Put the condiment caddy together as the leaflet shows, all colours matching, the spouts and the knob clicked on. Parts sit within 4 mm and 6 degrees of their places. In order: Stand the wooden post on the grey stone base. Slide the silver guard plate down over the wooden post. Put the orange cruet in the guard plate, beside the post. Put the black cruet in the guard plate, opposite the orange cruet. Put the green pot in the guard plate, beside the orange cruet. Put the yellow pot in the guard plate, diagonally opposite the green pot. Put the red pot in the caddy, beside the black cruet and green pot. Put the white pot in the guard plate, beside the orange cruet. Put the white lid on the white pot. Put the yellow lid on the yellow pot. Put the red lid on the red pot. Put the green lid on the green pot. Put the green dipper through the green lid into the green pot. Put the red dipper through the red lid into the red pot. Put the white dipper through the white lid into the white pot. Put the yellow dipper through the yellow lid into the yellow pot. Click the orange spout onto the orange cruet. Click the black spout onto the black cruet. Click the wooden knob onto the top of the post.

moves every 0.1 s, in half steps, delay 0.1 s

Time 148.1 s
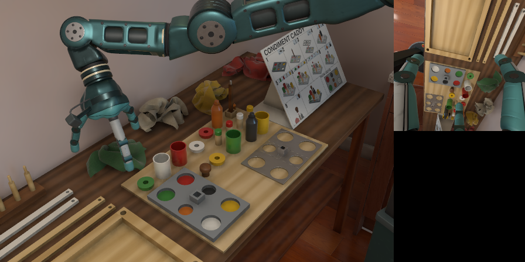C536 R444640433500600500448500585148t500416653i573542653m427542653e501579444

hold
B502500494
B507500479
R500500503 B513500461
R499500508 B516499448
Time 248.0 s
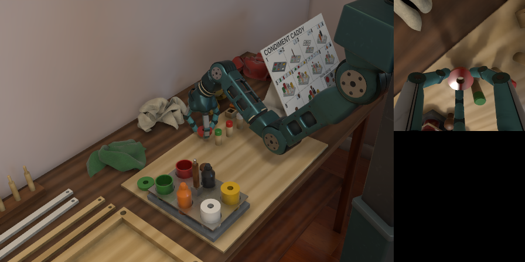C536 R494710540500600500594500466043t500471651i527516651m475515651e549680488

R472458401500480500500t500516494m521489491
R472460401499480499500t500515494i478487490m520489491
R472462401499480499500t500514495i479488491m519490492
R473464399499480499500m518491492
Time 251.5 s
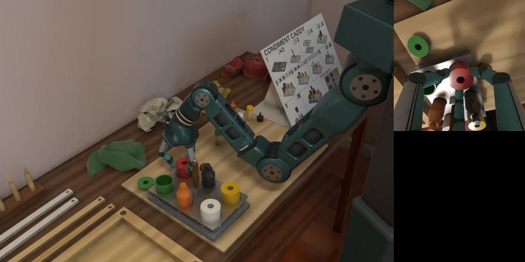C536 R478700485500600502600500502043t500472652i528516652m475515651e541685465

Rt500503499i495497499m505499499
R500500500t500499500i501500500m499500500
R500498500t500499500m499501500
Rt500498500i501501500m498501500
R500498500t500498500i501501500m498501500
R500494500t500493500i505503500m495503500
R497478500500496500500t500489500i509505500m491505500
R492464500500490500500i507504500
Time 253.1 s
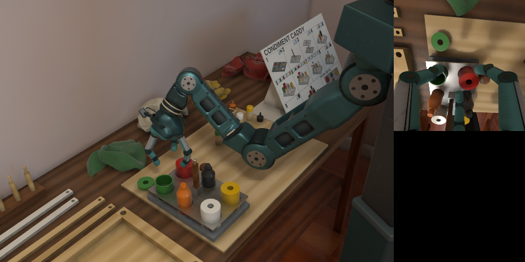C536 R469692485500600501591499542070t500457653i537522652m463521653e531677471

R472500498499464501500
R472504498500464500500
R472510498500462500500
R472516498500462500500
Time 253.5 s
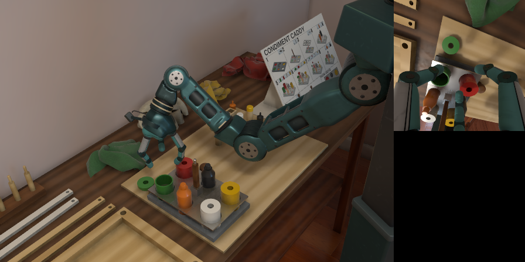C536 R463692484500600500577500564070t500456653i537522652m463521653e526672473

R472522498499464501500
R470526497499464501500
R470532500500462500500
R470536500500462500500
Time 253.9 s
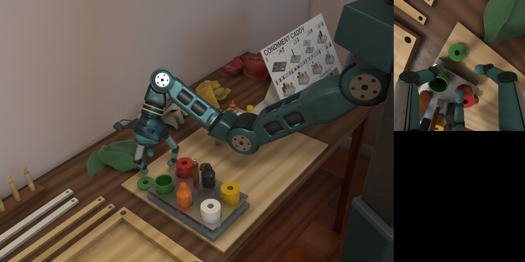C536 R457697484500600500557500582070t500456653i537522652m463521653e522667474

R470542500500462500500
R472546498499464501500
R477544498500472503500
R484540499501480501500
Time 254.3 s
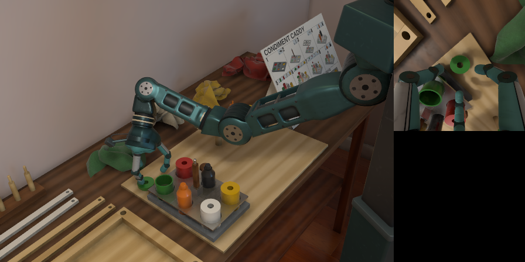C536 R451705484500600500533500594070t500456653i537522652m463521653e516659475

R493524499500488500500
R497508500
hold
hold
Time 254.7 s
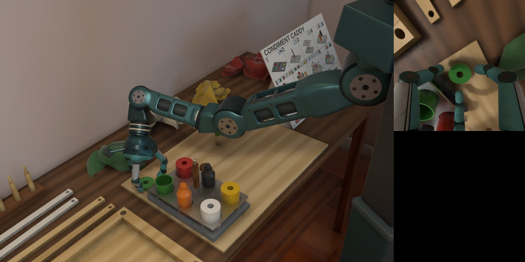C536 R448711483500600500523500597070t500456653i537522652m463521653e514655476

hold
hold
R500514500t500506500i495497500m505497500
R501526501t500512500i490494500m510494500
R501526501t500512500i490494500m511494500
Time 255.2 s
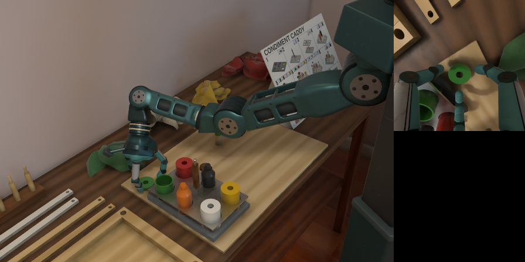C536 R448711484500600500523500597068t500457653i537521652m464521653e514655476

R500516500t500504499i496498499m505497499
R500508500t500513495i483490494m517490493
Rt500521491i474485487m526485486
Rt500524490i471483484m529484484
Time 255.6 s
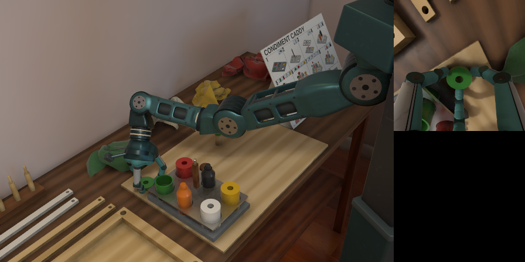C536 R448715484500600500523500597047t500468652i528516652m474515652e514655476

Rt500524490i471483484m529483484
Rm528484485
R500496500t500523490i472484485m527484485
R501474499500502500500i473484486
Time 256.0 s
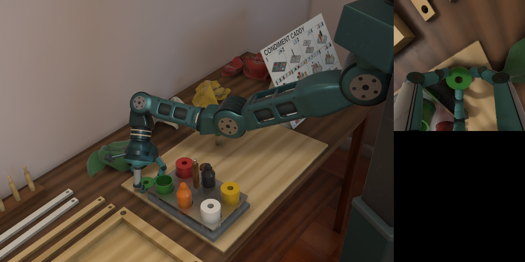C536 R449715484500600500523500597043t500469651i526515651m475514651e514655476

R505446494501506501500t500522491m526485486
R516418485501514501500
R529408475500522500500
R538422467499532499500
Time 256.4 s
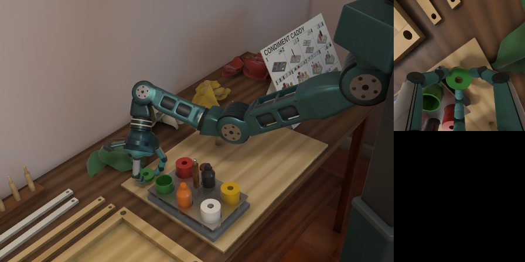C536 R450703482499600500530500595043t500469651i526515651m475514651e516659475

R545450460499538499500
R548476457499540499500i474485487
R545494460500538497500
R538508467500532497500
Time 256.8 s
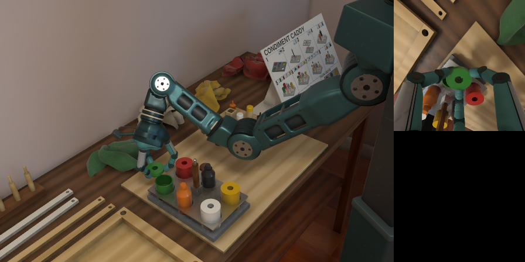C536 R460694474499600500554501584043t500469651i526515651m475514651e522669470

R527518476500522500500
R514514488500512500500
R504506496
Rm525485487
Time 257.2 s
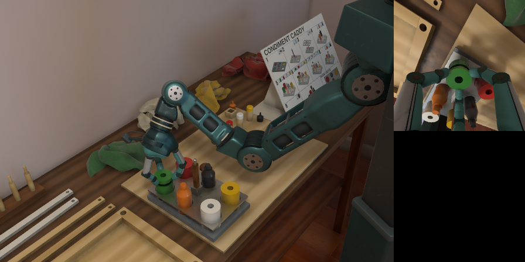C536 R464696470499600500565500576043t500469651i526515651m475514651e528676466

hold
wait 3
R501502501
R501506501499500501500
R501510501
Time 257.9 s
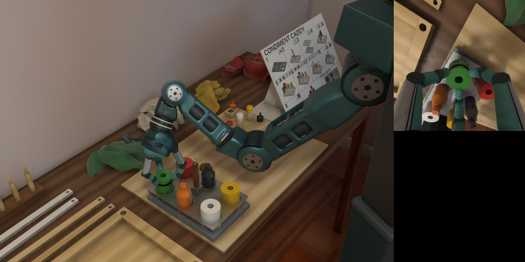C536 R464697470500600500565500576043t500469651i526515651m475514651e528676466

R501512501
R501512501
R500510500
R500506500
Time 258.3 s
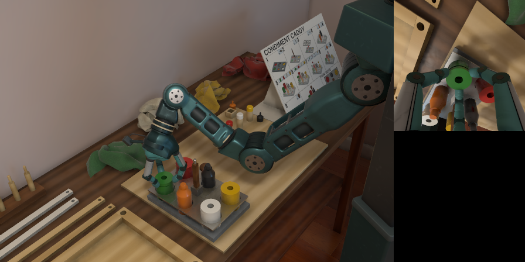C536 R465699470499600500565501576043t500469651i526515651m475514651e529677466

hold
Ri474484487m524484487
Ri474484487m524484487
Ri474484487m524484487
Ri474484487m524484487
Ri475484487m524484487
Ri475484487m524484487
Rt500517494i480488491m519488491
Rt500506498i493496498m507496498
R500500500t500499500i501500500m499500500
R500498500t500499500
Rt500498500i501501500m499501500
R500498500t500498500i501501500m499501500
R500496500t500494500i505503500m494504500
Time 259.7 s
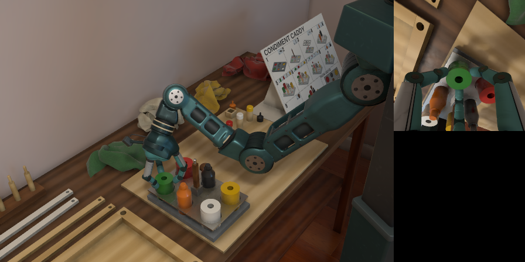C536 R465699470499600500565501576049t500467652i529517652m473516652e529677466

R500494500t500494500i506503500m492504500
R499492501t500495501i505503501m494504501
hold
R500498500
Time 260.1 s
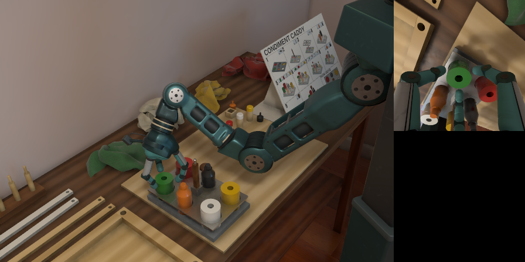C536 R464698470499600500565501576062t500460652i534520652m466520652e529677466

hold
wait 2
R500492500e500492500
R500478500e500478500
R500460500e500462500
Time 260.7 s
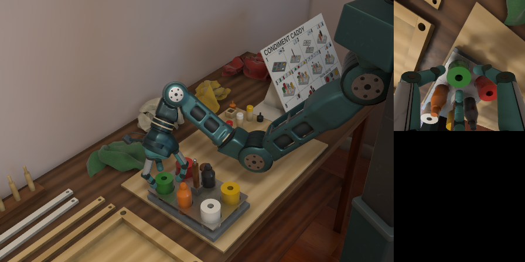C536 R465697470499600500565501576064t500460653i535520653m465520653e529676466

R500448500e499454501
R500446500e496452502
R500452500e499456501
R501456501e500458500
